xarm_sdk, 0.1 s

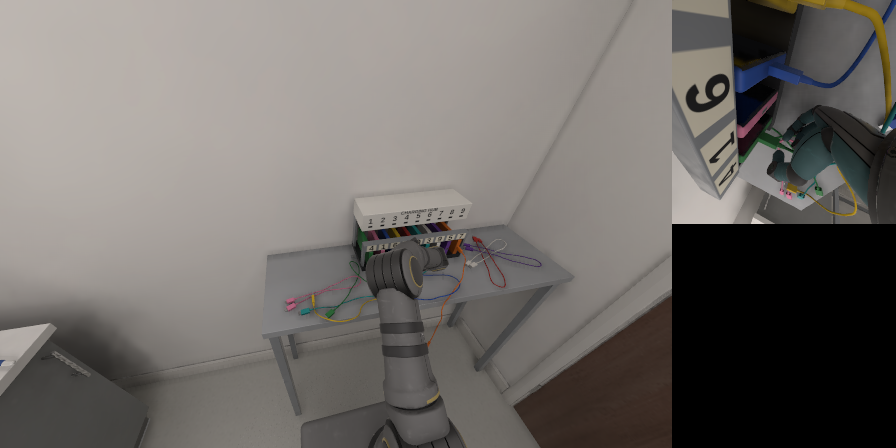R 541 -95 916, 52 86 -1, -1 0 -100, 9, tips 14 24 91, 15 55 91, 5 36 61. Base. Camera 26 140 1503, 79 -17 -59, -21 -98 0
arm.set_servo_cartesian([541.5, -95.5, 915.9, -90.4, 0.8, -31.2])
arm.set_gripper_position(91)
arm.move_thumb(14.0, 24.4, 90.5)
arm.move_index(14.5, 54.9, 91.3)
arm.move_middle(4.9, 36.4, 61.2)
base.move(0.0, 0.0, 0.0)

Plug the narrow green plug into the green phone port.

arm.set_servo_cartesian([537.1, -101.4, 916.6, -90.4, 0.7, -31.1])
arm.set_gripper_position(143)
arm.move_thumb(14.0, 21.4, 90.5)
arm.move_index(13.5, 56.9, 91.3)
arm.move_middle(5.1, 36.2, 61.5)
